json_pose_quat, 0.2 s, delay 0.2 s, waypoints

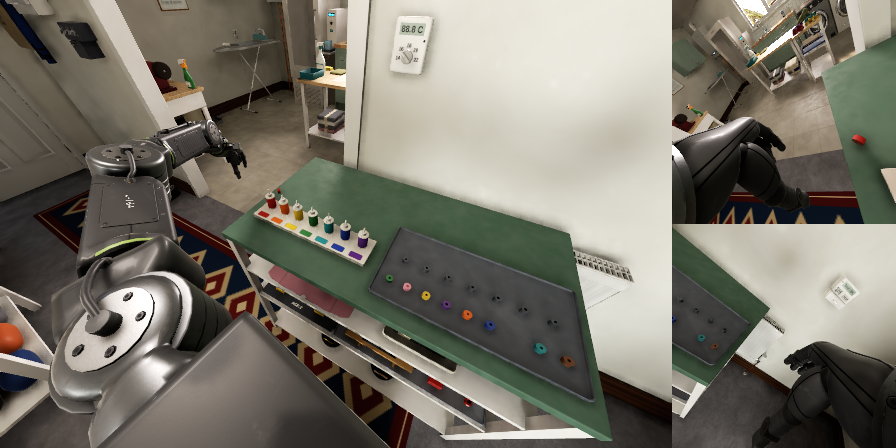R 375 -426 283, 0 0 -100, 100 0 0, 81, tips 13 -10 103, 18 89 104, 3 90 105, -11 90 102, -24 88 86. L 460 744 119, 5 -5 -100, -81 -59 -1, 39, tips 13 -3 105, 13 -72 105, 5 -36 62, -8 -34 56, -18 -33 50. Base. Head 38 46. Camera 116 50 560, 55 43 -72, 61 -79 0
{"right": {"position": [0.375, -0.426, 0.283], "rotation": [0.001, -0.707, -0.707, 0.001], "gripper": 0.081, "thumb": [0.013, -0.010, 0.103], "index": [0.018, 0.089, 0.104], "middle": [0.003, 0.090, 0.105], "ring": [-0.011, 0.090, 0.102], "little": [-0.024, 0.088, 0.086]}, "left": {"position": [0.460, 0.744, 0.119], "rotation": [0.010, 0.892, -0.451, 0.034], "gripper": 0.039, "thumb": [0.013, -0.003, 0.105], "index": [0.013, -0.072, 0.105], "middle": [0.005, -0.036, 0.062], "ring": [-0.008, -0.034, 0.056], "little": [-0.018, -0.033, 0.050]}, "base": [0.000, 0.000, 0.000], "head": [0.660, 0.800]}

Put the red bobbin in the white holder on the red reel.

{"right": {"position": [0.375, -0.427, 0.283], "rotation": [0.001, -0.707, -0.707, 0.000]}, "left": {"position": [0.493, 0.715, 0.100], "rotation": [0.040, 0.911, -0.385, 0.144], "gripper": 0.026, "thumb": [0.012, -0.012, 0.105], "index": [0.012, -0.064, 0.105], "middle": [0.005, -0.037, 0.063], "ring": [-0.008, -0.033, 0.055], "little": [-0.017, -0.033, 0.050]}, "base": [0.000, 0.001, 0.000], "head": [0.658, 0.800]}
